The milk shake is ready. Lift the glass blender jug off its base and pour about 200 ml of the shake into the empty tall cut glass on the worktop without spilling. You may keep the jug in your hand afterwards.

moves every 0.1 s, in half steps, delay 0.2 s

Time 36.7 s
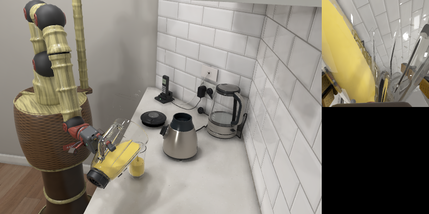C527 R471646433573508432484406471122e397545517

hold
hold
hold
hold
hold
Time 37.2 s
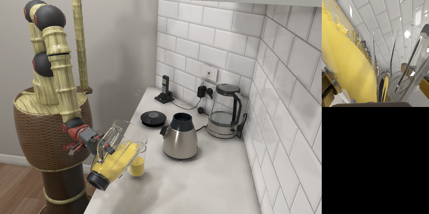C527 R471648433573510432482407468122e397545516

R496488501
hold
hold
hold
hold
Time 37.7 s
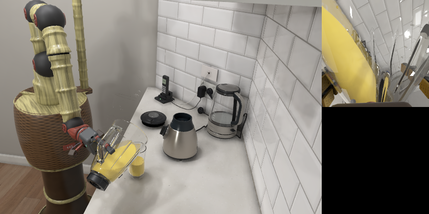C527 R471647433573510432483407468122e396545516

hold
hold
hold
hold
hold
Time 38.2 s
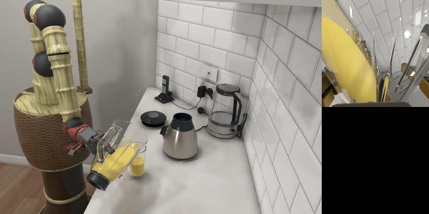C527 R471647433573510432483407468122e396545516

hold
hold
hold
hold
hold
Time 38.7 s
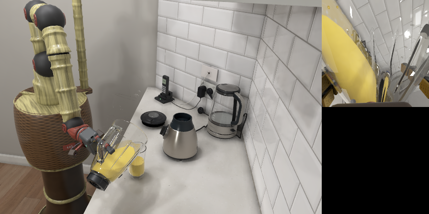C527 R471647433573510432483407468122e396545516

hold
hold
hold
hold
hold
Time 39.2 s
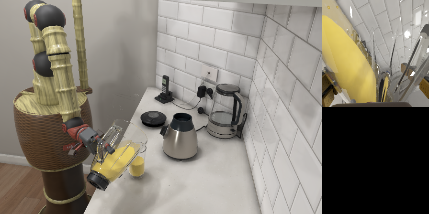C527 R471647433573510432483407468122e396545516

hold
hold
hold
R497484502496500505500
R498478504490500507500
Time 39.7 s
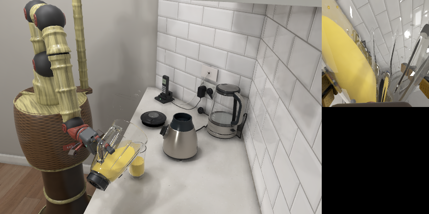C527 R471647433573510432483407468122e396545516

R498474504490500507500
R498478504492500506500
R498480501493500505500
R498484501
R497486502498500501500
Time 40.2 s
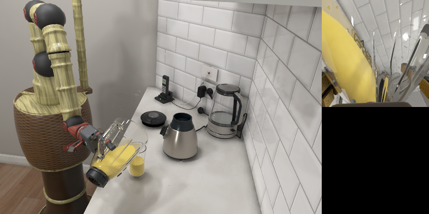C527 R471645433573508432486404475122e396544518

R497488502e516494477
R497490502499500503500
R498490501e514496481
R498488501
Re508496490
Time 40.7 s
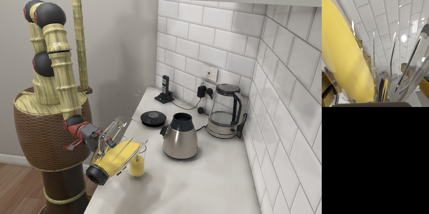C527 R471644434572507431488403477122e397543517

R497488502498500501500
hold
R496498498506500498500
R495508496515500494500
R493520497522500490500
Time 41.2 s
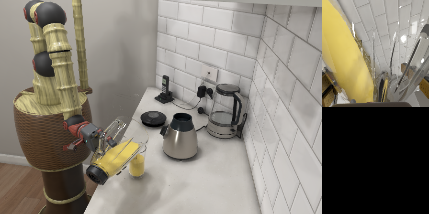C527 R471643434572506431488403479122e397543516

R493522497524500489500
R493518497522500490500
R494506499520500491500
R496502501524500489500
R498502504530500487500
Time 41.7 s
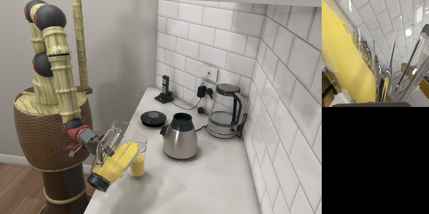C527 R471649433574511433480410463122e398545513

R497496502531500486500
R496484501529500485500
R494476499529500485500
R496476501529500485500
R496476501529500485500
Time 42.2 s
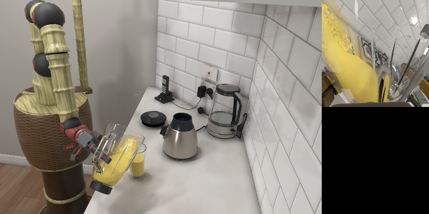C527 R471651433575517437468425441122e397542512

R497476499529500485500
R497478499529500485500
R496478501529500485500
R494478499529500485500
R496476501529500485500
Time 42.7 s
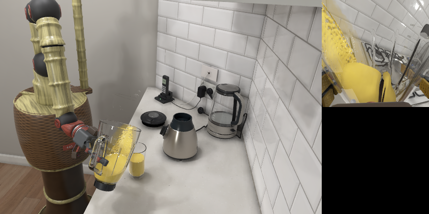C527 R471647433579523442459450424122e394537512

R496476501528500488500
R497476499527500486500
R497478499525500488500
R496482501522500490500
R496482501514500493500
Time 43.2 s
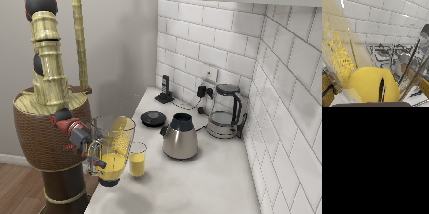C527 R470643432582526449453478414122e392532511

R496484501509500496500
hold
hold
hold
hold
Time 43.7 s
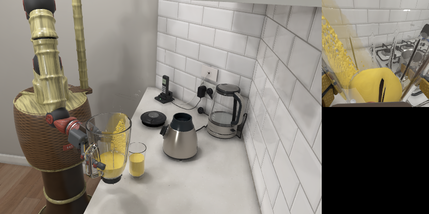C527 R470642432584526452452493412122e391531510

hold
hold
hold
hold
hold
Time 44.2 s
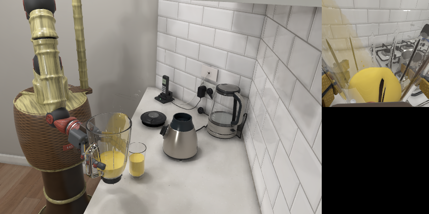C527 R470642432584526452452493412122e391531510

hold
hold
hold
hold
hold
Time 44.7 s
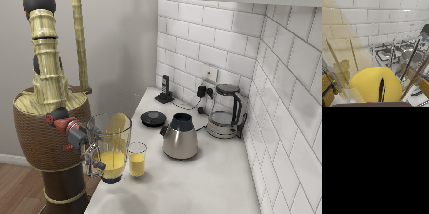C527 R470642432584526452452493412122e391531510

hold
hold
hold
hold
hold
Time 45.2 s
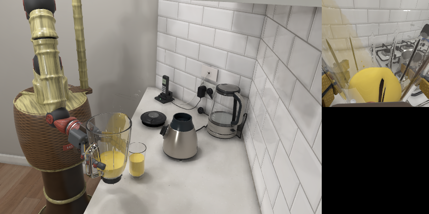C527 R470642432584526452452493412122e391531510

done
